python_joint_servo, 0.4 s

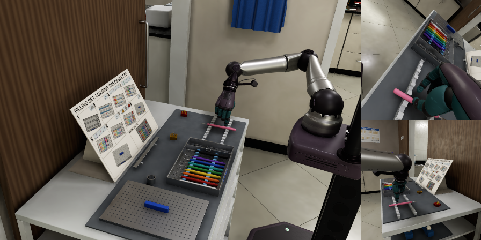R joints 67 80 86 105 -47 67 -70, 441 2 916, 0 1 -100, -14 99 1, 4, tips 15 33 125, 16 61 126, 6 43 74, -10 40 66, -22 39 60. Torso joints 688. Base. Camera 58 1297 1646, 38 -79 -48, -89 -45 5
arm.servo_j([1.178, 1.403, 1.500, 1.837, -0.814, 1.176, -1.227])
arm.gripper.move(0.004)
arm.move_thumb(0.015, 0.033, 0.125)
arm.move_index(0.016, 0.061, 0.126)
arm.move_middle(0.006, 0.043, 0.074)
arm.move_ring(-0.010, 0.040, 0.066)
arm.move_little(-0.022, 0.039, 0.060)
torso.move(0.688)
base.move(0.000, 0.000, 0.000)

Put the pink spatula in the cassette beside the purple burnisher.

arm.servo_j([1.180, 1.412, 1.494, 1.830, -0.825, 1.181, -1.234])
arm.move_thumb(0.015, 0.033, 0.124)
arm.move_little(-0.021, 0.039, 0.060)
